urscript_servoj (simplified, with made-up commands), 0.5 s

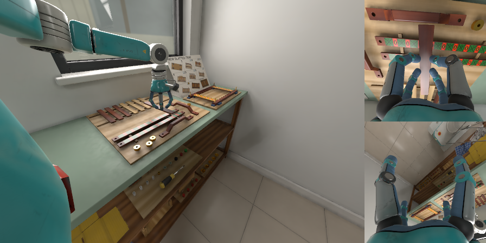R joints 92 30 -51 85 94 -113 -14, 441 -61 396, 0 0 -100, 0 100 0, 126, tips 0 -73 123, 72 0 123, 0 72 123, -72 0 123. L joints 42 68 -50 82 -101 80 -110, 462 477 93, -1 1 -100, -64 -77 0, 29, tips 0 21 122, 21 0 122, 0 -22 122, -22 0 123. Torso joints 535. Base. Head 42 32. Camera 140 60 331, 63 57 -53, 67 -74 0
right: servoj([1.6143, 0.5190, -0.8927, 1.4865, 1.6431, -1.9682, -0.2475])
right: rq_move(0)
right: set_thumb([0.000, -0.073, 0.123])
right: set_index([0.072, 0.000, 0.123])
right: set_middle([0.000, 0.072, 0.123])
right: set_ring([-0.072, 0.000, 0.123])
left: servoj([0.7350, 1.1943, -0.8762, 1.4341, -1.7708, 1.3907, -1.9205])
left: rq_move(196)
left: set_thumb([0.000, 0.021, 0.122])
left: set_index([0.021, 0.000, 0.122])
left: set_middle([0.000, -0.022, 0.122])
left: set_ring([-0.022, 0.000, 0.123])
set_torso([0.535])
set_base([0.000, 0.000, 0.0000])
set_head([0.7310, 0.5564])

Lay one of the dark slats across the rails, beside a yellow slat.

right: servoj([1.6141, 0.5177, -0.8941, 1.4793, 1.6415, -1.9676, -0.2533])
left: servoj([0.7381, 1.1898, -0.8776, 1.4265, -1.7713, 1.3927, -1.9236])
left: rq_move(226)
left: set_thumb([0.000, 0.014, 0.119])
left: set_index([0.010, 0.000, 0.118])
left: set_middle([0.000, -0.011, 0.118])
left: set_ring([-0.009, 0.000, 0.118])
set_base([0.111, 0.000, 0.0000])
set_head([0.7298, 0.5561])
